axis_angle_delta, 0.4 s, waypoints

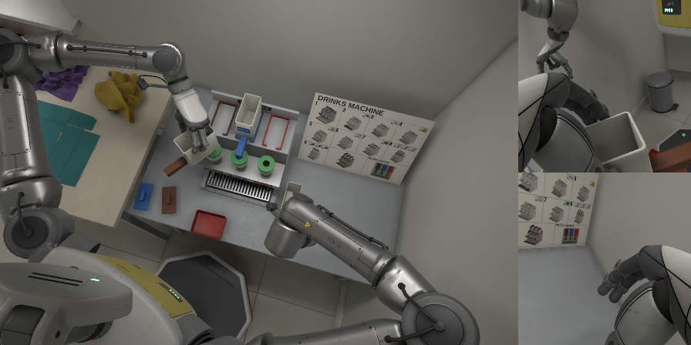R 475 -250 322, 0 0 -100, 82 -57 0, 66, tips 12 9 134, 26 92 136, 7 92 135, -11 43 71. L 481 173 405, -33 -5 -94, 24 96 -13, 50, tips 13 -17 134, 26 -83 135, 8 -83 135, -11 -47 60. Base. Camera 259 -214 1271, 27 18 -94, 55 -83 0

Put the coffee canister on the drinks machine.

right position: 0.0 0.0 0.0; gripper: 6.7; thumb: 0.0 -0.1 0.0; index: 0.0 0.0 0.0; middle: 0.0 0.0 0.0; ring: 0.0 0.0 0.0
left position: 11.8 2.4 0.4; rotation: 0.02 0.01 1.00 28.9; gripper: 3.6; thumb: 0.6 -4.6 -1.6; index: -0.3 2.2 -0.5; middle: -0.2 2.5 -0.9; ring: 0.0 0.0 0.0
base: 0.0 0.0 0.0
